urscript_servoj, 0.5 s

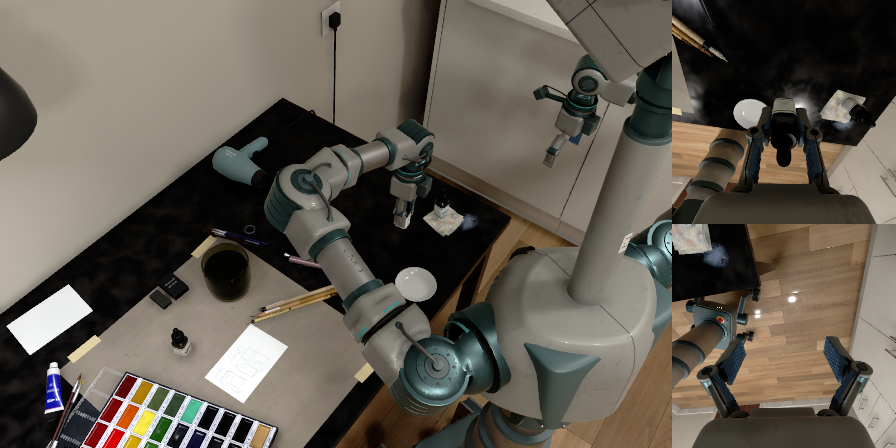R joints 113 77 -99 113 97 -96 19, 419 -400 203, -1 1 -100, 30 -95 -1, 96. L joints 110 12 -108 93 -76 75 -71, 473 -19 140, -1 0 -100, 54 -84 -1, 28. Torso joints 285. Camera -254 540 1197, 56 -30 -77, -47 -88 0
servoj([1.9732, 1.3408, -1.7348, 1.9701, 1.6963, -1.6708, 0.3259]) # right
rq_move(0) # right
servoj([1.9113, 0.2112, -1.8811, 1.6239, -1.3279, 1.3091, -1.2345]) # left
rq_move(180) # left
set_torso([0.285])

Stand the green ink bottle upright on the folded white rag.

servoj([1.9735, 1.3396, -1.7345, 1.9717, 1.6971, -1.6709, 0.3287]) # right
servoj([1.8345, -0.1228, -1.8133, 1.2402, -1.3157, 1.3772, -1.4833]) # left
rq_move(215) # left
